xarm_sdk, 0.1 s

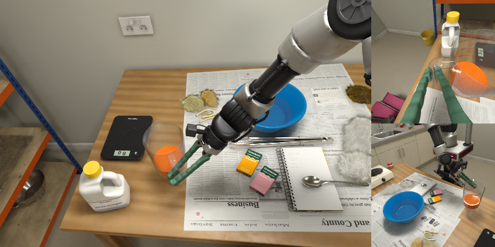R 370 435 157, -32 67 -67, 88 47 6, 4. Camera -2 289 807, 65 16 -74, 11 -99 -11
arm.set_servo_cartesian([370.3, 435.0, 156.6, 175.2, -47.8, 121.6])
arm.set_gripper_position(31)

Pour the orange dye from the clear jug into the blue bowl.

arm.set_servo_cartesian([370.1, 434.6, 158.0, 174.5, -47.4, 121.8])
arm.set_gripper_position(0)
